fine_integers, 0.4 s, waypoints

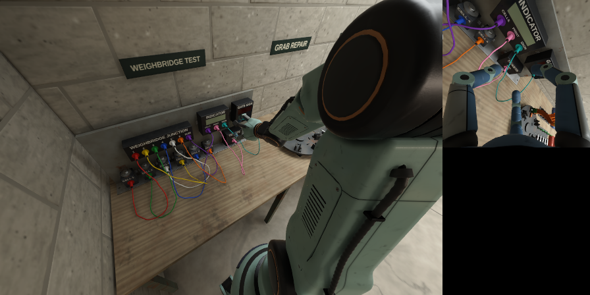R 475 -213 1148, 85 -12 -52, 13 -90 42, 59, tips 0 -38 147, 32 19 147, -33 19 147. Base. Camera 40 167 1567, 62 -38 -69, -52 -85 0
47526,-21325,114818,24450,4665,13276,5926,0,-3785,14678,3231,1870,14690,-3272,1873,14662,0,0,0

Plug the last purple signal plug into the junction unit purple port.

46149,-25912,116261,25061,4288,12289,5948,0,-3793,14675,3173,1827,14687,-3304,1948,14651,3,-1,0
